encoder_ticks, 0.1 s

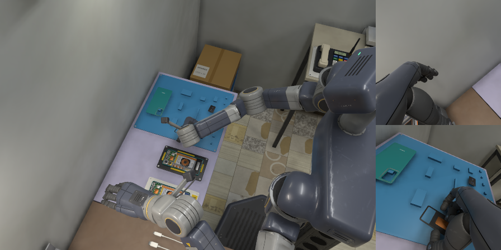R joints -4 51 -68 62 13 -110 146, 532 -57 820, 28 1 -96, 6 -100 0, 25, tips 16 20 106, 16 75 108, 6 44 74, -10 40 66, -21 39 59. L joints 92 85 -57 111 82 -73 17, 452 390 1157, 26 0 -97, -97 0 -26, 96, tips 15 12 123, 21 -106 124, 4 -106 125, -12 -107 122, -28 -104 102. Torso joints 585. Base. Camera 195 613 2029, 23 -50 -84, -88 -48 4
2006,2634,1269,2757,2195,793,3706,25,16,20,106,16,75,108,6,44,74,-10,40,66,-21,39,59,3092,3019,1401,3305,2978,1219,2243,96,15,12,123,21,-106,124,4,-106,125,-12,-107,122,-28,-104,102,585,0,0,2048

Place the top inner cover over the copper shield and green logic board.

2005,2633,1268,2754,2196,795,3706,19,17,24,106,17,70,108,6,44,74,-10,40,66,-21,39,60,3091,3020,1401,3304,2978,1219,2243,96,15,12,123,21,-106,124,4,-106,125,-12,-107,122,-28,-104,102,585,0,0,2048
